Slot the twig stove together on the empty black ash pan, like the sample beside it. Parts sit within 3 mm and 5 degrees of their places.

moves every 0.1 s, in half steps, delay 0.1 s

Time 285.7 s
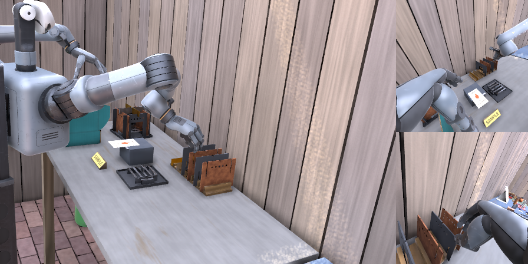C519 R516638623538590521580479443015t517531623i525562624m506563624r486563621e483559550 L399601688519589457406504467096t517513622i529394623m506393625r482393621e281572677

R563500489514534495500
R560502489514530495500
R554504489513528494500
R540506491510522496500
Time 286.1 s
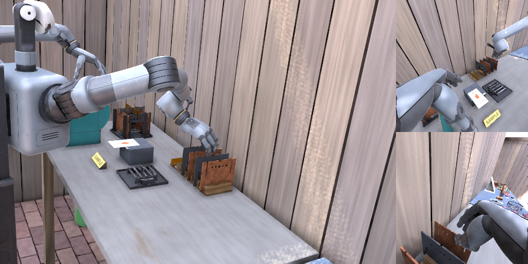C519 R530638620547586520563484424015t517531623i525562624m506563624r486563621e484560553 L399601688518589457406504467096t517513622i529394623m506393625r482393621e281572677

R527504494506514497500
R513502496
R503500500501502499500
hold
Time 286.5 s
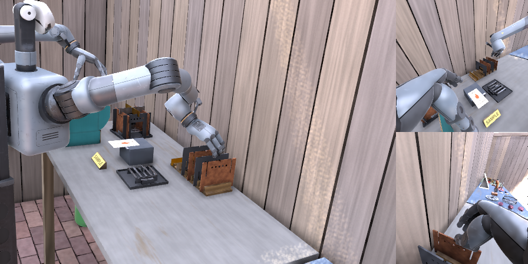C519 R535639619550585519555486418015t517531623i525562624m506563624r486563621e485562555 L399601688518589457406504467096t517513622i529394623m506393625r482393621e281572677

hold
hold
R501514501501500501500
R504528504
R508542506501500501500e506508524
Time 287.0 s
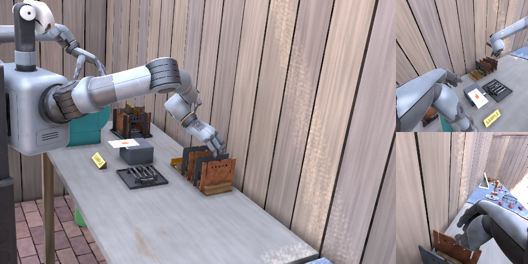C519 R535640619550584520555487417015t517531623i525562624m506563624r486563621e485562555 L399601688518589457406504467096t517513622i529394623m506393625r482393621e281572677

R510552508t500501500i500498500m500497500r500497500e507510532
R507546505t500503500i500496500m500495500r500495500
R507534502i500496500m500495500r501494500
R503518500t500503500i500496500m500495500r501494500
